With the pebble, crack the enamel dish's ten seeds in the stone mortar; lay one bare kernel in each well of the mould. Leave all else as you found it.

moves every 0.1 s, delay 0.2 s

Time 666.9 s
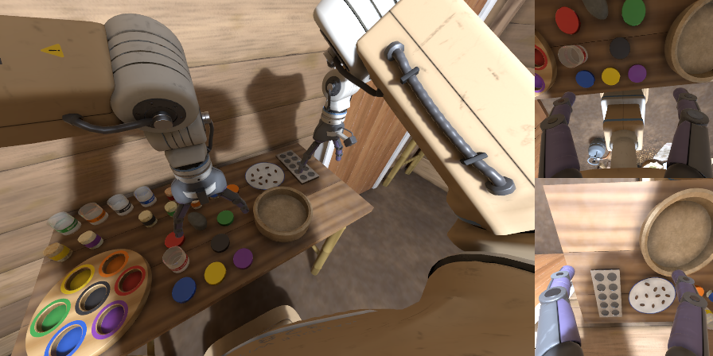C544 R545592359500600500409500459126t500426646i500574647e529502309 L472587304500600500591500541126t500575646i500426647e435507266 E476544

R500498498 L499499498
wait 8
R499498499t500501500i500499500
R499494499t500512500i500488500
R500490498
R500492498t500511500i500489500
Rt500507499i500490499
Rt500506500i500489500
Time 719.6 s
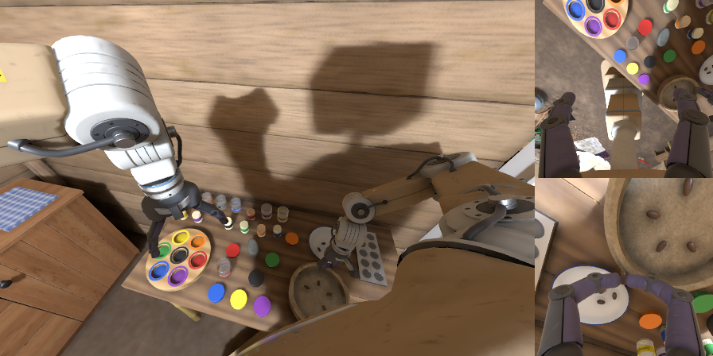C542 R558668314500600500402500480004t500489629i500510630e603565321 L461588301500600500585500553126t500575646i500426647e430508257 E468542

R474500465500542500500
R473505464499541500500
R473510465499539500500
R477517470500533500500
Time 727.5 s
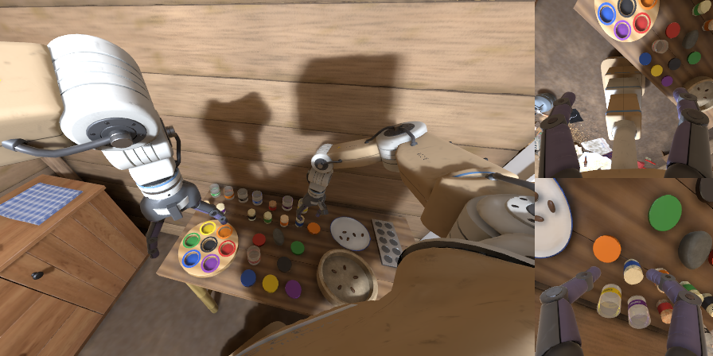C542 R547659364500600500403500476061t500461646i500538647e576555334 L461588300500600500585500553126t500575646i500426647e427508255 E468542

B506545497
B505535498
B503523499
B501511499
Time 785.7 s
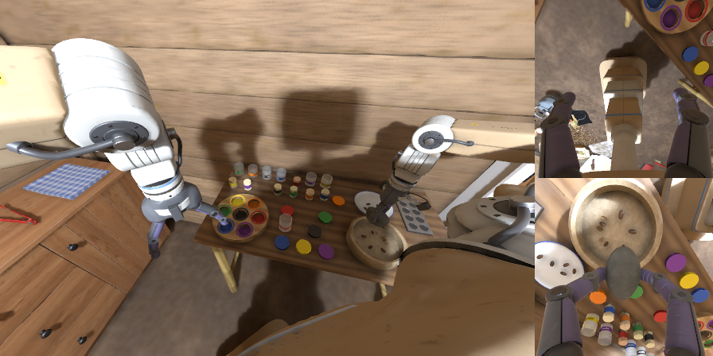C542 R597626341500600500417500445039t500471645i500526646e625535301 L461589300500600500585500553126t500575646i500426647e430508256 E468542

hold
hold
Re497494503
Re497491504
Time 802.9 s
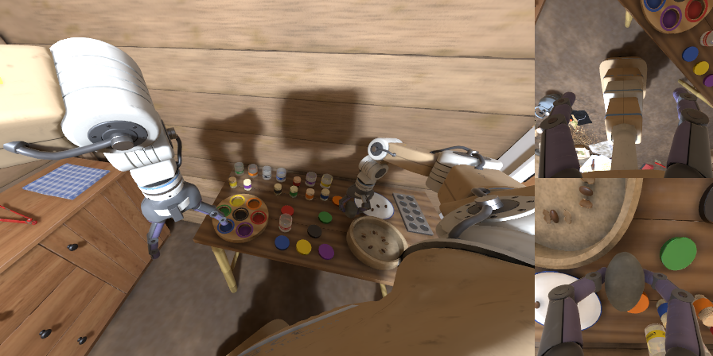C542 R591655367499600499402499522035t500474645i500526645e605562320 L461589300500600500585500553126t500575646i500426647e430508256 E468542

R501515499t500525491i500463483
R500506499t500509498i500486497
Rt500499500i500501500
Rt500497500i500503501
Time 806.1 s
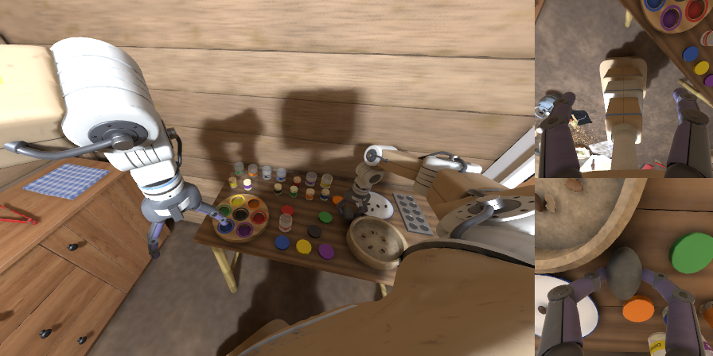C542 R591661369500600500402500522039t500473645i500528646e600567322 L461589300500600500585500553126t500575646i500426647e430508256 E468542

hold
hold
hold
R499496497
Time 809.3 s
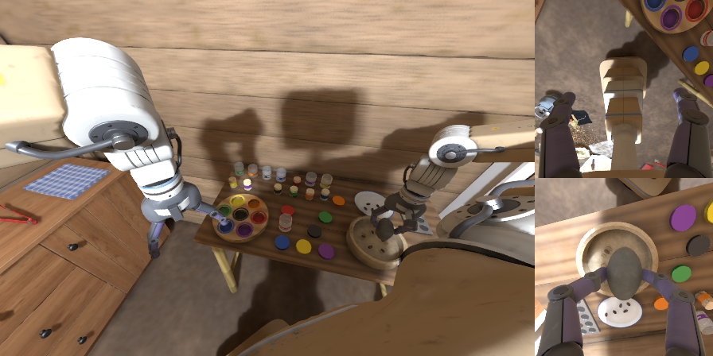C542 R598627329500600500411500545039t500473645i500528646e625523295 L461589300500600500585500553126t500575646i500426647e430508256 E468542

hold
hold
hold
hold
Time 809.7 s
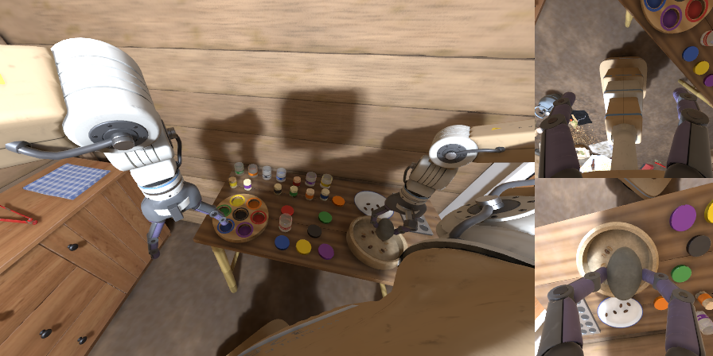C542 R598627329500600500411500545039t500473645i500528646e625523295 L461589300500600500585500553126t500575646i500426647e430508256 E468542

Re496494505
Re493488507
Re492489508
Re492488507
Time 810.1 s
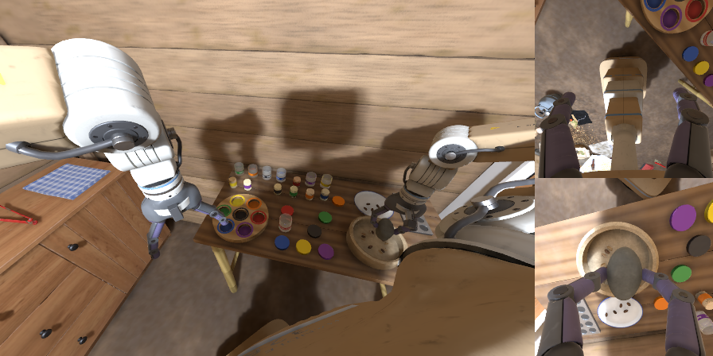C542 R598627329500600500411500545039t500473645i500528646e624522296 L461589300500600500585500553126t500575646i500426647e429508256 E468542

R500497499
hold
hold
hold
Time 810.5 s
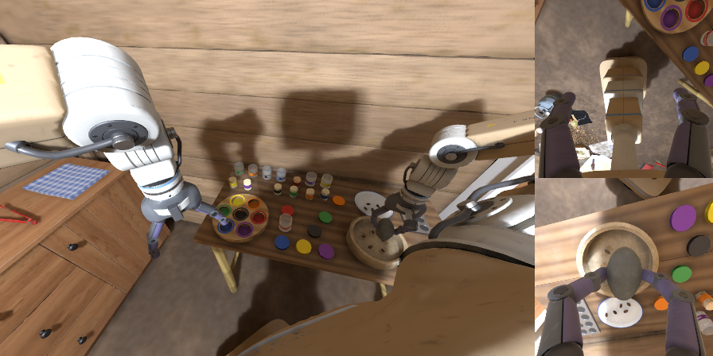C542 R599627329500600500411500545039t500473645i500528646e622517298 L461589300500600500585500553126t500575646i500426647e430508256 E468542

hold
hold
hold
hold
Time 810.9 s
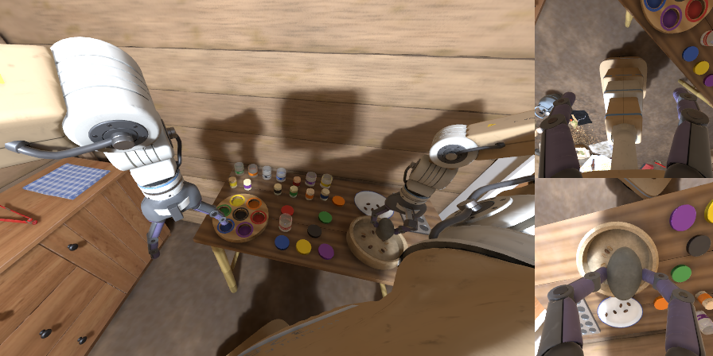C542 R599627329500600500411500545039t500473645i500528646e622517298 L461589300500600500585500553126t500575646i500426647e430508256 E468542

hold
hold
R499562500
R499619499
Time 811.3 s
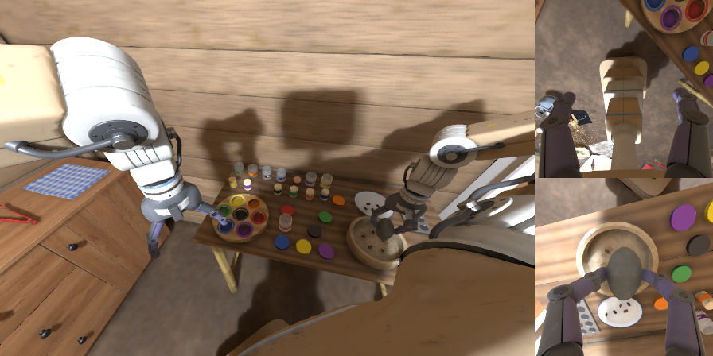C542 R599627329500600500411500545039t500473645i500528646e622517298 L461589300500600500585500553126t500575646i500426647e430508256 E468542

R501550496
R501422497
R490409505501495499500t500531486
R476474520500488499500
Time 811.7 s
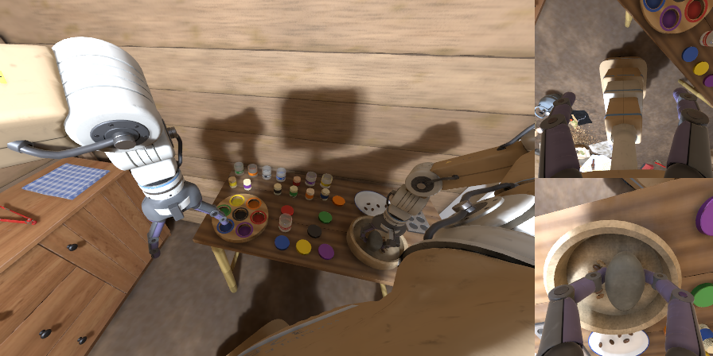C542 R598647329499600499411500545035t500475644i500526645e621536305 L461589300500600500585500553126t500575646i500426647e429508255 E468542

R468524537500484500500
R468539542500484500500
R476528529500488500500
R487510508500494500500
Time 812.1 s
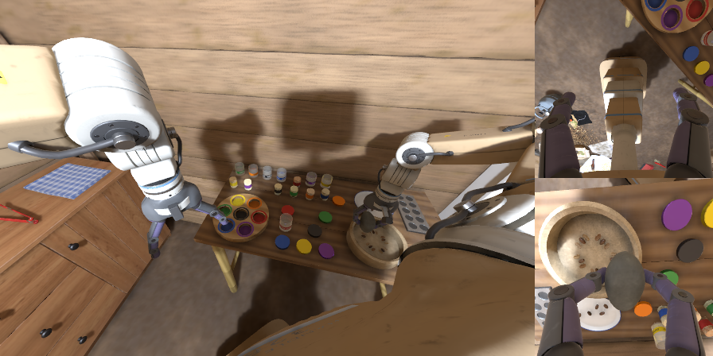C542 R589638342500600500404500529035t500475644i500526645e621534308 L461589301500600500585500553126t500575646i500426647e430508257 E468542

R495498498
hold
hold
hold
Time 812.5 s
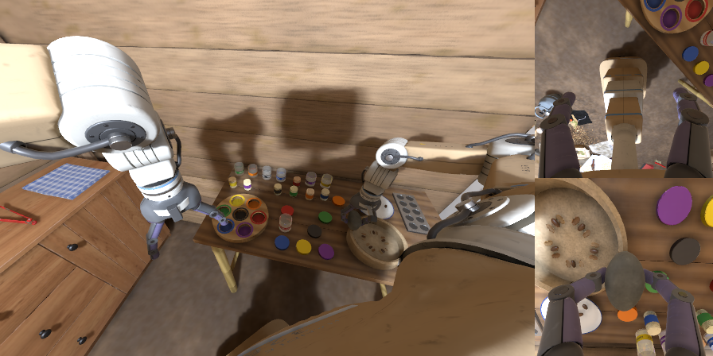C542 R584643346500600500402500521035t500475644i500526645e617549312 L461588300500600500585500553126t500575646i500426647e429508256 E468542

hold
hold
hold
hold
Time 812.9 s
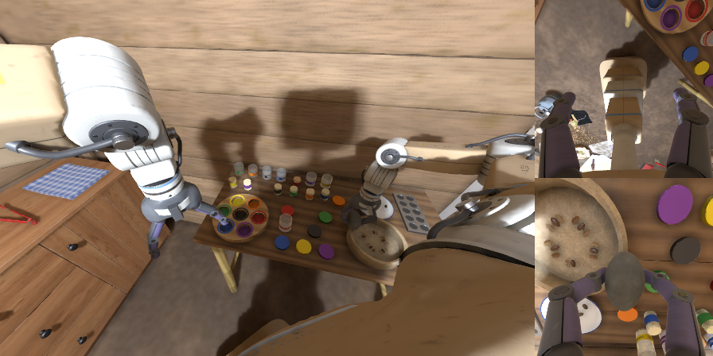C542 R584644346500600500402500521035t500475644i500526645e617550312 L461589300500600500585500553126t500575646i500426647e430508256 E468542

hold
hold
hold
hold
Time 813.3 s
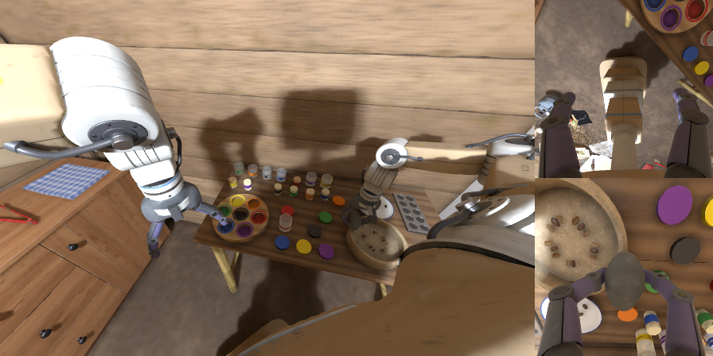C542 R584644346500600500402500521035t500475644i500526645e617549312 L461589300500600500585500553126t500575646i500426647e430508256 E468542

R504494510
R508492523
R512500534
R514512540
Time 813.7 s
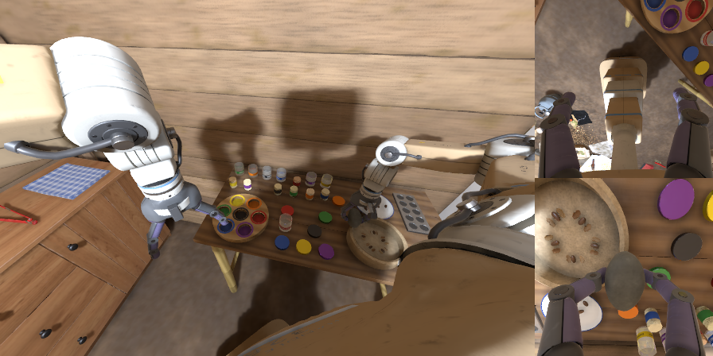C542 R585643350500600500402500521035t500475644i500526645e616550312 L461589300500600500585500553126t500575646i500426647e430508256 E468542

R511526533e473526518
R508535523501501499500
R505534513
R503531505
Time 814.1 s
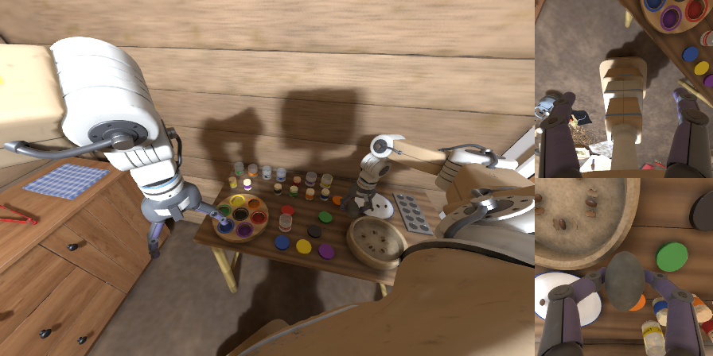C542 R590651365499600499402499521035t500475644i500526645e608560318 L461589300500600500585500553126t500575646i500426647e430508256 E468542

R501523500
R500514498
R500505498
hold
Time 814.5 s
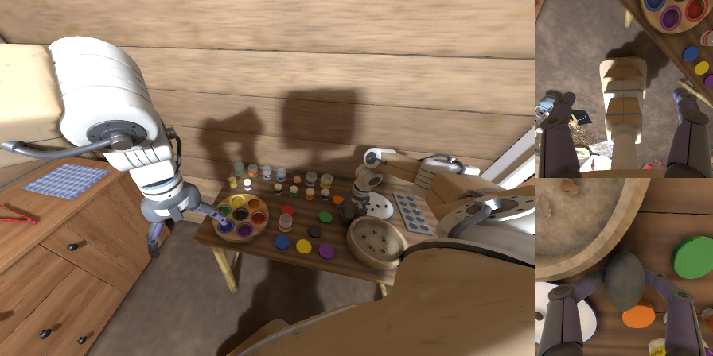C542 R591664368500600500402500522035t500475644i500526645e600568321 L461588300500600500585500553126t500575646i500426647e429508256 E468542

hold
hold
R499499498t500523492i500464484
Rt500507498i500489497
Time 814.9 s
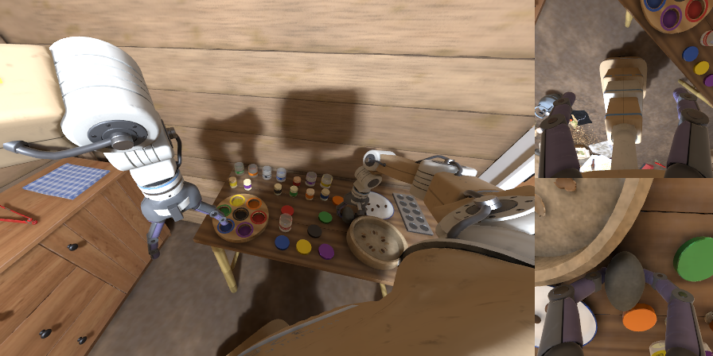C542 R591665368500600500402500522035t500475644i500526645e599569321 L461589300500600500585500553126t500575646i500426647e430508256 E468542

Rt500499500i500501500
Rt500497500i500503501
Rt500496500i500506501
Rt500491501i500510501
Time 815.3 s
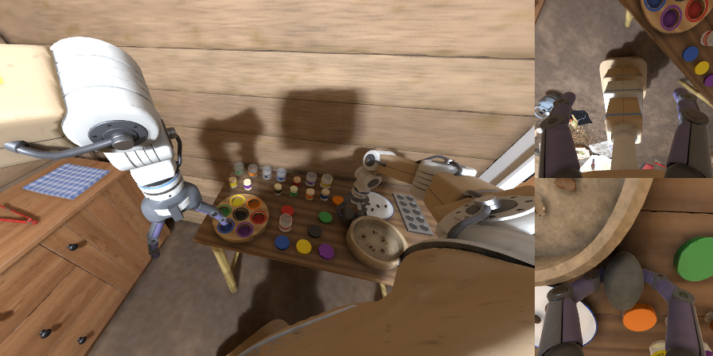C542 R591665368500600500402500522038t500472645i500527646e599569321 L461589300500600500585500553126t500575646i500426647e430508256 E468542

Rt500491501i500512501
Rt500494501i500512501
Ri500510500
hold
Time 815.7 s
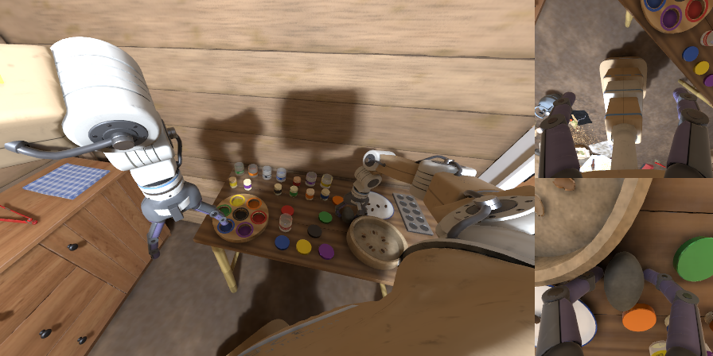C542 R591665368500600500402500522052t500465646i500533646e599569321 L461589300500600500585500553126t500575646i500426647e430508256 E468542

Ri500505500
R500498498t500502500i500500501
R500495498t500508499i500487499
R500484498t500516497i500475496
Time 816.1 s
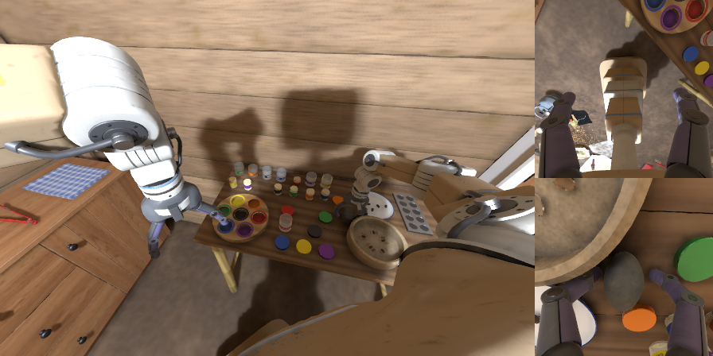C542 R591665368500600500402500522062t500462646i500541646e599569321 L461589300500600500585500553126t500575646i500426647e430508256 E468542

R500473497t500519495i500468492
R500464496t500493501i500506501
R502459493t500489501i500511502
R506463485t500487501i500513502
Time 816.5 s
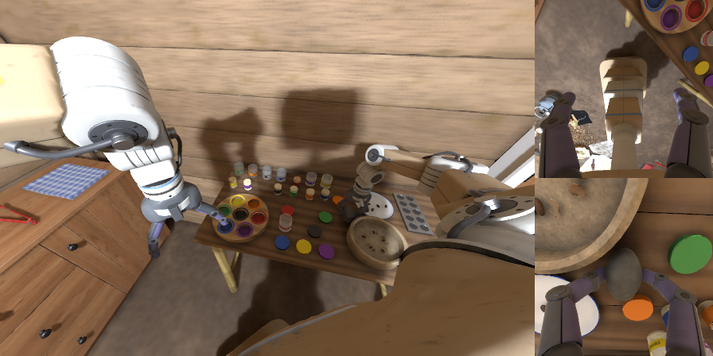C542 R591658368500600500402500522040t500471645i500528645e602566320 L461589300500600500585500553126t500575646i500426647e430508256 E468542

R509472478t500493501i500508501
R509481478t500499500i500502500
R507488482t500502500
R503493489
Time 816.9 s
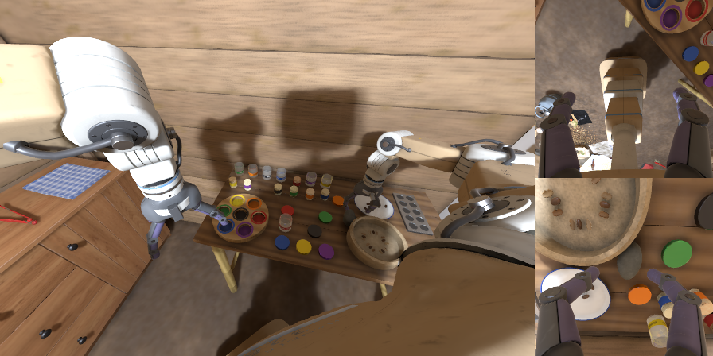C542 R594644362500600501402500522064t500459646i500540647e611556316 L461589300500600500585500553126t500575646i500426647e430508256 E468542

Ri500499500
R500499498t500501500
hold
hold
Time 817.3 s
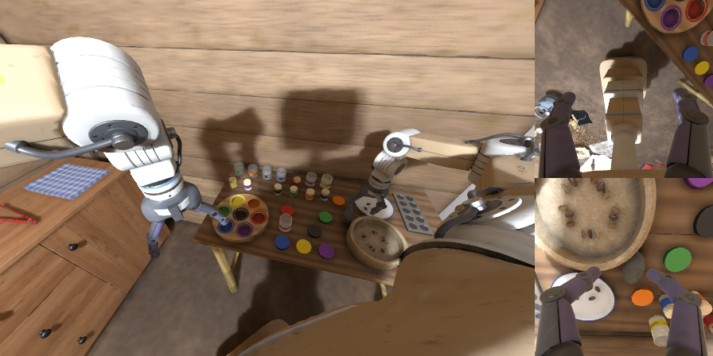C542 R596642359500600500402500522061t500461646i500539647e615551314 L461589300500600500585500553126t500575646i500426647e430508256 E468542

Rt500499500i500501500
Rt500492502i500508501
Rt500482503i500520502
Rt500472501i500530500
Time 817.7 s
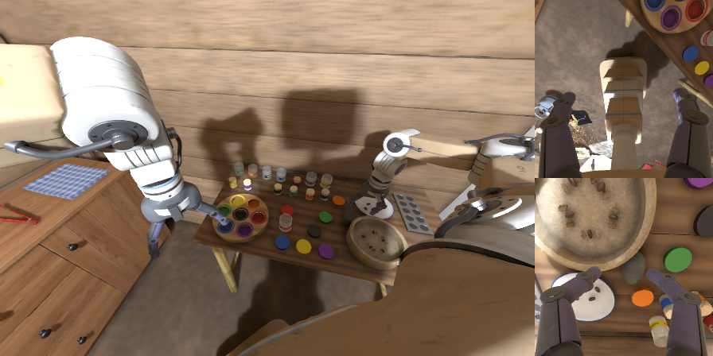C542 R596642358500600500402500522061t500461646i500539647e615551313 L461589300500600500585500553126t500575646i500426647e430508256 E468542

Rt500475499i500528498
hold
Rt500489497
Rt500494498
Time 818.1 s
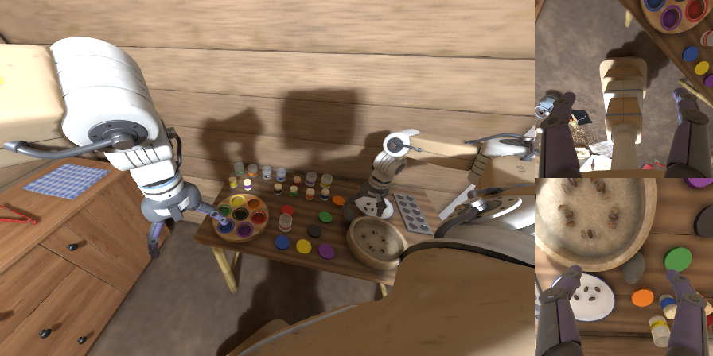C542 R596642358500600500402500522120t500432648i500569648e615551314 L461589300500600500585500553126t500575646i500426647e430508256 E468542

Rt500497499
Ri500501500
hold
hold
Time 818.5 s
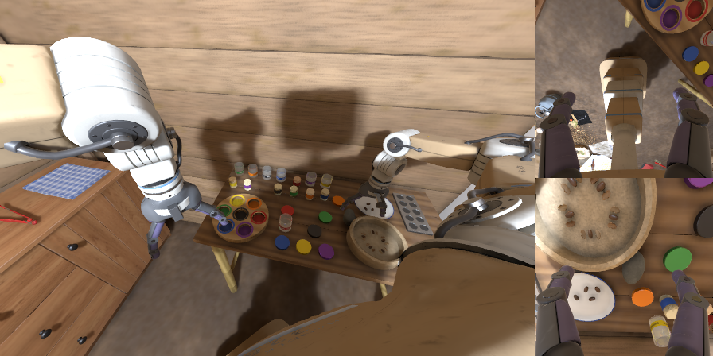C542 R596642358500600500402500522126t500425646i500573646e615551314 L461589300500600500585500553126t500575646i500426647e430508256 E468542

hold
R500497498 L499498498
R500492498e498498501 L499493498e504494501
R499484498e498491501 L500485498e504486501
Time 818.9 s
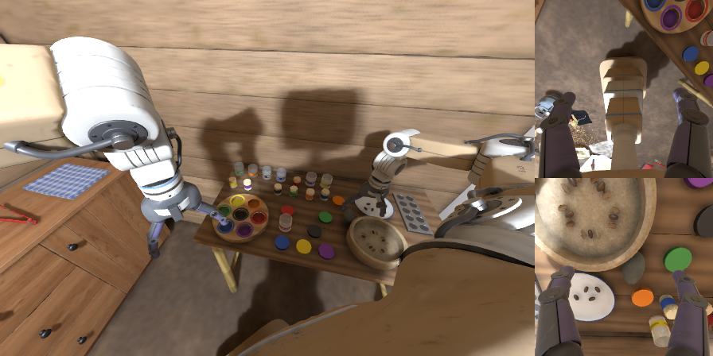C542 R596642358500600500402500522126t500425646i500574646e615551314 L461589300500600500585500553126t500575646i500426647e430508256 E468542

R499478498e498484501 L500478498e504480501
R500473498e498480501 L500474498e504477500
R500471498e499479501 L499472498e505475499
R500474498e499482501 L499475497e504478500
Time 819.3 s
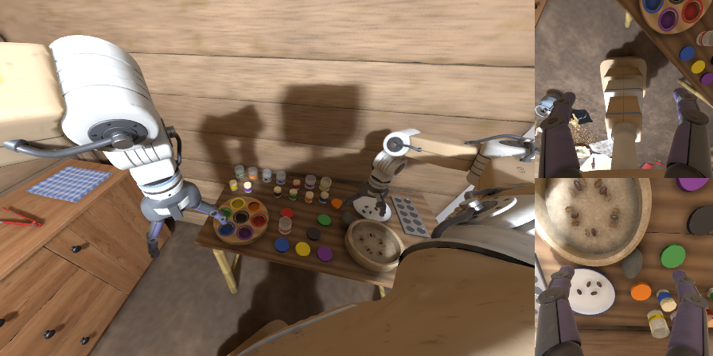C542 R595642359500600500402500522126t500425646i500574646e615553313 L461588300500600500585500553126t500575646i500426647e430509256 E468542

R500478498e498484501 L500479498e503481501
R500486498e497488502 L500487498e502485503
hold
R499498498
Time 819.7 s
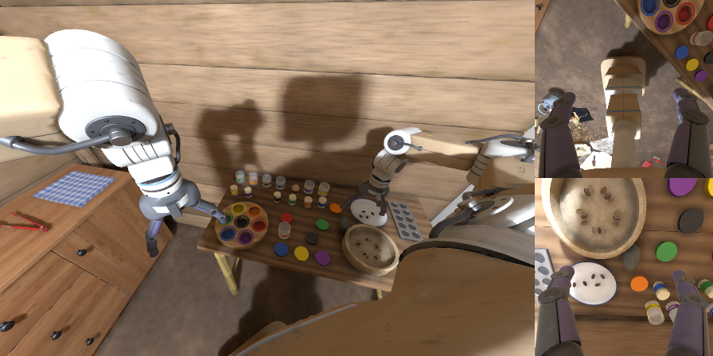C542 R596641359500600500402500522126t500425646i500574646e615553313 L461588301500600500585500553126t500575646i500426647e430508256 E468542

hold
hold
hold
hold
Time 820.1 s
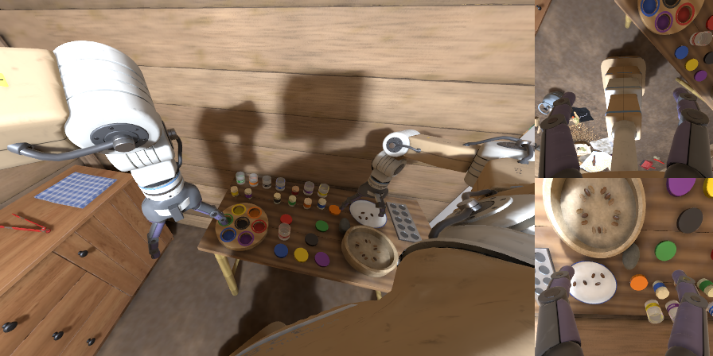C542 R595643359500600500402500522126t500425646i500574646e615553313 L461589300500600500585500553126t500575646i500426647e430508256 E468542

hold
R506506492500499500500t500511500i500489500
R512516485500498500500t500512500i500487500
R516528481500497500500t500511500i500488500
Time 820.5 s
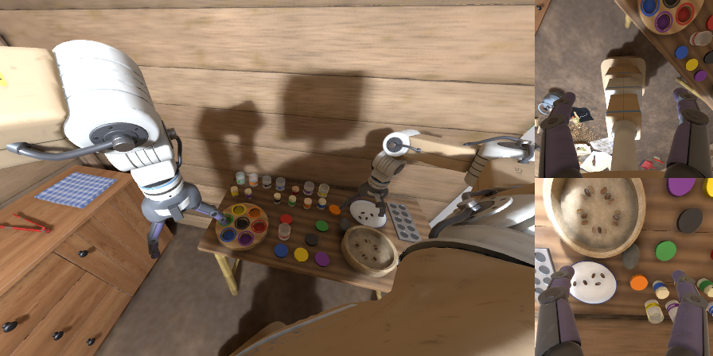C542 R596643359500600500402500522126t500426646i500574646e615553313 L461589300500600500585500553126t500575646i500426647e430508256 E468542

R517536481500495500500t500508500i500489500
R517538481501495500500t500507500i500488500
R514531483501496500500t500506500i500488500
R512522485t500506500i500489500
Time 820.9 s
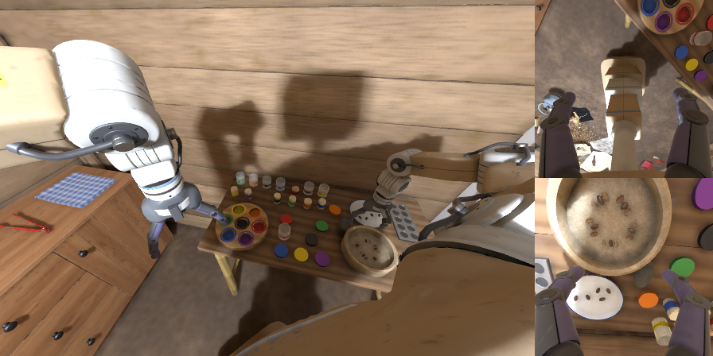C542 R603657351500600499401500516102t500440646i500558647e617553311 L461589301500600500585500553126t500575646i500426647e430508256 E468542

R510513488501498500500t500506499i500489495
R505505492t500507499i500488491
R502500496t500508500i500487486
Rt500508498i500488488
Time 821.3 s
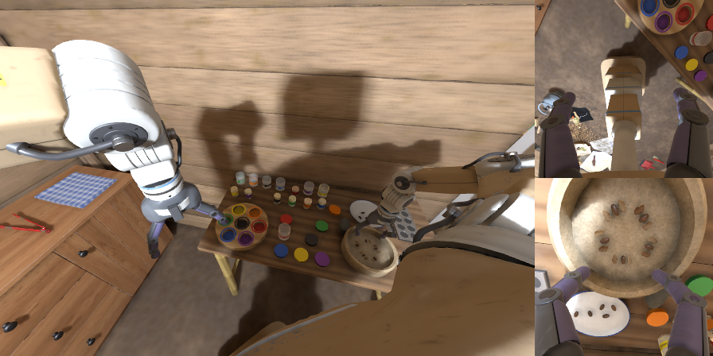C542 R608667346500600500401500512079t500448646i500543645e617556309 L461589301500600500585500553126t500575646i500426647e430508256 E468542

R500498498t500509495i500489492
Rt500508491i500490496
Rt500510489i500491499
Rt500511489i500487500
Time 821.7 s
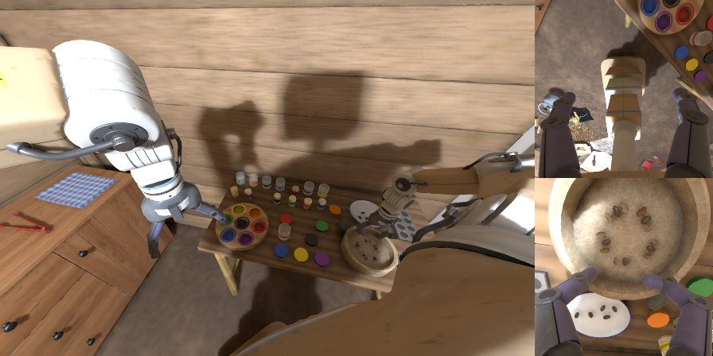C542 R608667346500600500401500512053t500459643i500529631e618556309 L461589301500600500585500553126t500575646i500426647e430508256 E468542

Rt500509492i500493500
Rt500507496i500495500
Rt500505499i500496500
Rt500505500
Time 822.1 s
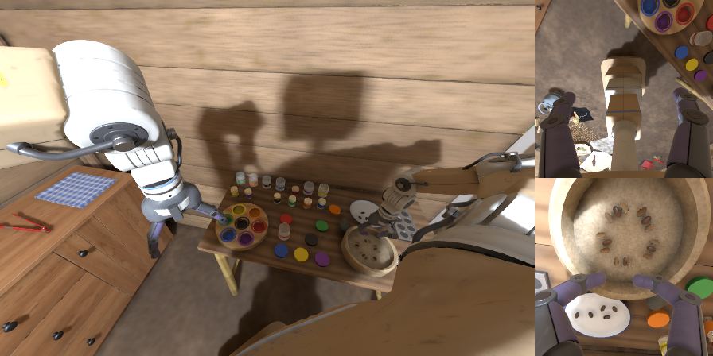C542 R608667346500600500401500512030t500471630i500518631e618556309 L461589301500600500585500553126t500575646i500426647e430508256 E468542

Rt500508500
Rt500506500
Rt500505500
Rt500504500
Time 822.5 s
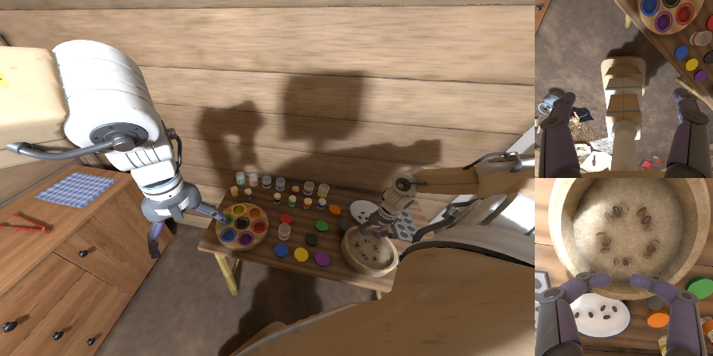C542 R608667346500600500401500512020t500478630i500514631e618556309 L461589301500600500585500553126t500575646i500426647e430508256 E468542

Rt500504500
Rt500500499i500499499
Rt500502498i500495497
Rt500502500i500500499
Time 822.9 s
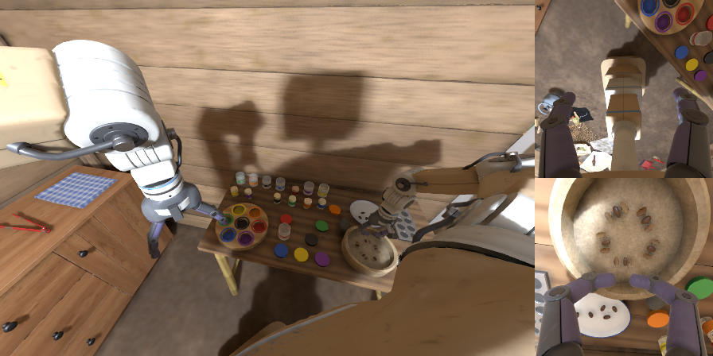C542 R608667346500600500401500512015t500483630i500514631e618556309 L461589301500600500585500553126t500575646i500426647e430508256 E468542

hold
Ri500503501
R499500497i500502501
R498510492500499500500
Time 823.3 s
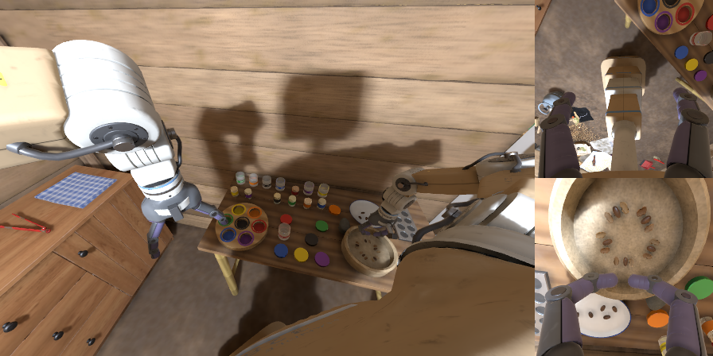C542 R608667346500600500401500512012t500485630i500513630e618556309 L461589301500600500585500553126t500575646i500426647e430508256 E468542

R498519488500498500500
R498522488500498500500
R498519491500498500500
R499514494
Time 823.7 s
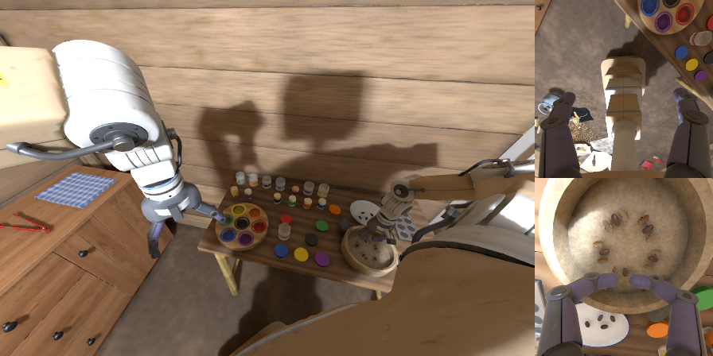C542 R608673343500600500400500510013t500485630i500514630e617559308 L461589301500600500585500553126t500575646i500426647e430508256 E468542

R499509498
R499504504
R500500508
R501499508
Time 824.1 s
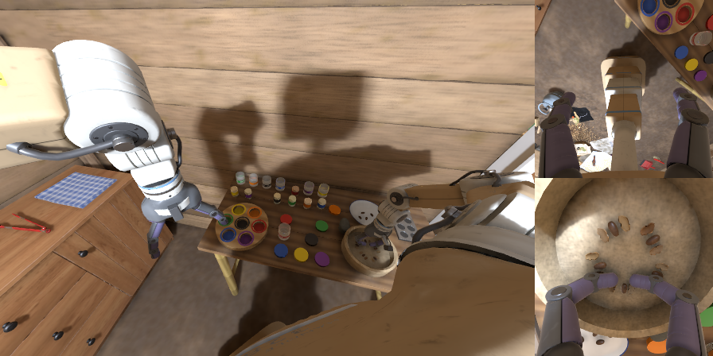C542 R607680342500600500400500508013t500485630i500514630e615566307 L461589301500600500585500553126t500575646i500426647e430508256 E468542

R501498507
hold
hold
Rt500501500i500499500
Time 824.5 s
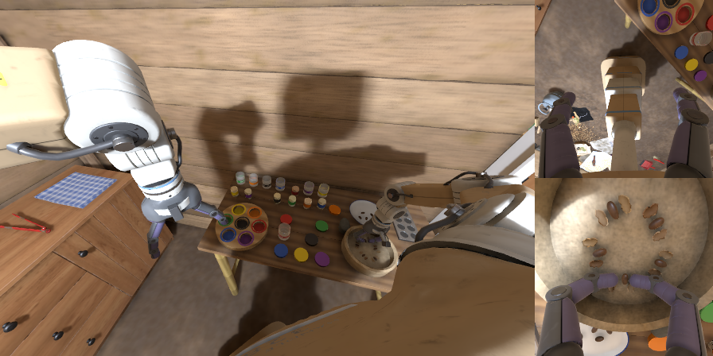C542 R607680346499600500400500508013t500485630i500514630e613568309 L461589301500600500585500553126t500575646i500426647e430508256 E468542

Rt500505500i500495500
hold
Rt500505500i500495500
Rt500504500i500495500
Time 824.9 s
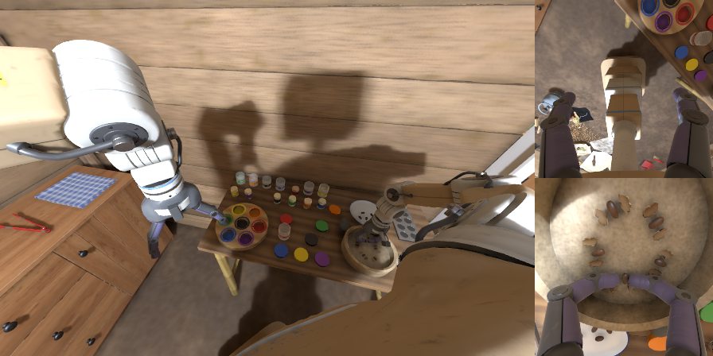C542 R607680346500600500400500509008t500488630i500512630e613568309 L461589301500600500585500553126t500575646i500426647e430508256 E468542

Rt500499499i500499499
Rt500502498i500495497
Rt500503498i500494497
hold
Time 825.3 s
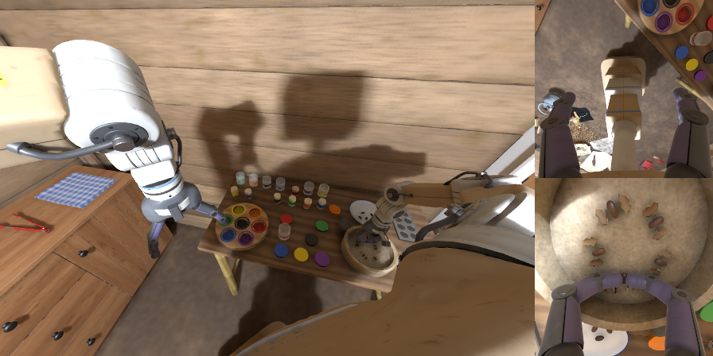C542 R608680346500600500400500509003t500490630i500510631e613568309 L461589301500600500585500553126t500575646i500426647e430508256 E468542

R500498503i500494498
R500498509t500504498i500493497
R500496508i500493496
R500493503t500505497i500492495
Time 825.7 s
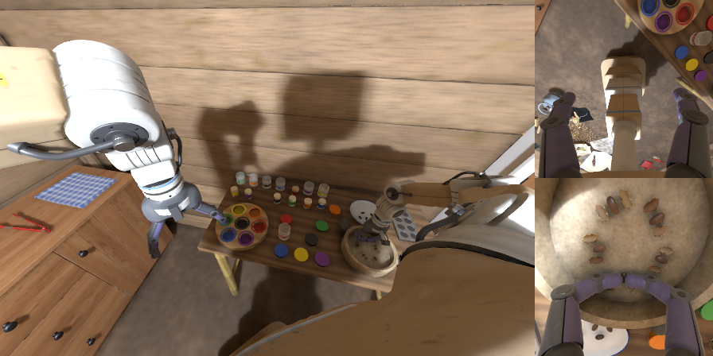C542 R608680347500600500400500509002t500490630i500509631e613569309 L461589301500600500585500553126t500575646i500426647e430508257 E468542

R500487498
R499481495
R499483495
R500491496
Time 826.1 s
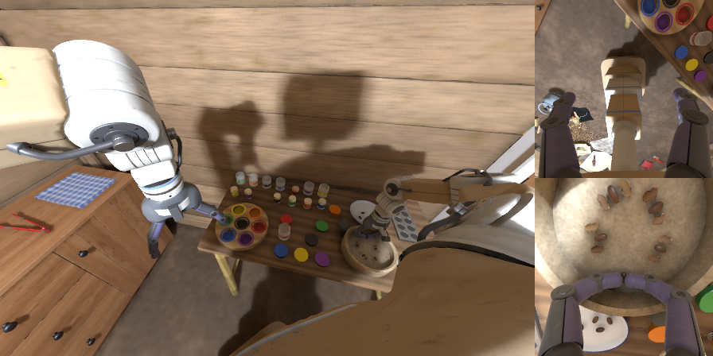C542 R608676349500600500400500509002t500490630i500509631e612568310 L461589300500600500585500553126t500575646i500426647e430508256 E468542

hold
hold
hold
R499498498
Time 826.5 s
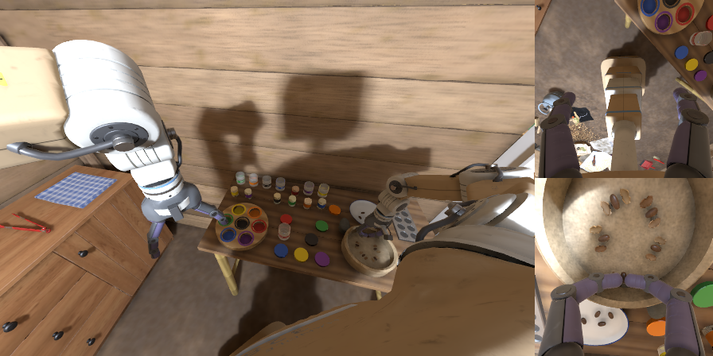C542 R608673348500600500400500509002t500490630i500509631e614564310 L461589301500600500585500553126t500575646i500426647e430508256 E468542

R500497500500499500500
R506491508500492500500
R512486517500484500500
R513485520500483500500
